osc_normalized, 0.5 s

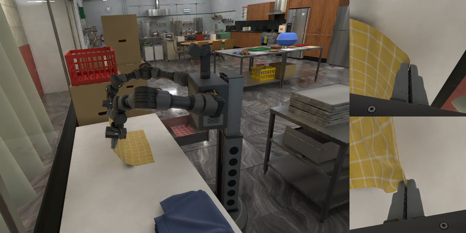R 735 -284 964, 24 26 -94, 93 21 29, 2. L 634 169 962, 32 -14 -94, 94 20 29, 2. Base. Camera 367 1302 1604, -8 -91 -40, -99 11 -5

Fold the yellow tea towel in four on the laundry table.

[0.075, 0.017, -0.057, 0.002, -0.008, 0.000, 0.98, 0.077, 0.016, -0.056, 0.006, -0.015, -0.003, 0.96, 0.000, 0.000, 0.000]
